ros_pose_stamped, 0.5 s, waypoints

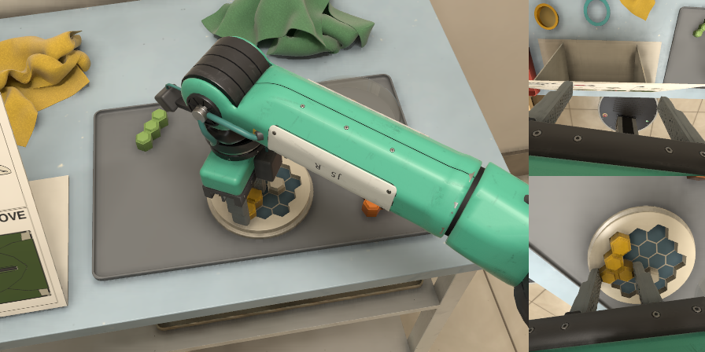R 610 -174 34, -4 -5 -100, 92 -39 -2, 42. L 619 219 332, 0 0 -100, 0 -100 0, 110. Camera 202 -207 701, 55 2 -83, -1 -100 -3
right_pose: {position: {x: 0.6102, y: -0.1743, z: 0.0337}, orientation: {x: 0.832, y: 0.554, z: -0.033, w: 0.011}}
right_gripper: {position: 0.0419}
left_pose: {position: {x: 0.6188, y: 0.2187, z: 0.3325}, orientation: {x: -1.000, y: 0.000, z: 0.001, w: 0.001}}
left_gripper: {position: 0.1100}

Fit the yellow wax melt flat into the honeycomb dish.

right_pose: {position: {x: 0.6101, y: -0.1726, z: 0.0323}, orientation: {x: 0.831, y: 0.553, z: -0.055, w: 0.027}}
right_gripper: {position: 0.0335}
left_pose: {position: {x: 0.6186, y: 0.2190, z: 0.3326}, orientation: {x: -1.000, y: 0.000, z: 0.001, w: 0.001}}
